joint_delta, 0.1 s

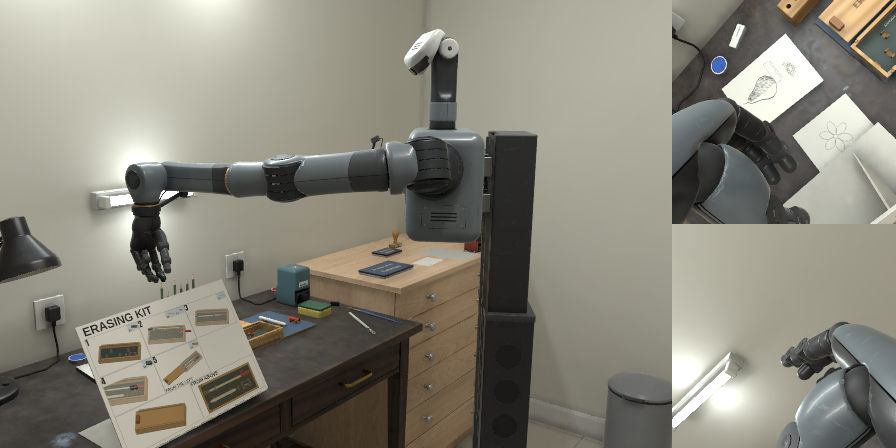R joints -35 25 51 126 -87 48 -131, 401 -433 466, 74 65 -16, 64 -76 -13, 96, tips 17 -13 122, 29 106 123, 6 107 125, -18 107 121. L joints 81 22 -65 34 80 -88 -11, 690 156 296, -47 37 -80, -63 49 60, 30, tips 17 -24 124, 26 -70 125, 6 -70 124, -13 -40 66. Torso joints 754. Base. Camera 98 1589 696, 13 -97 -19, -99 -13 0

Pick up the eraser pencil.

R499499501501501501499500 L499503500509499499505501t500501500i500501500m500500500r500500500 B488500452
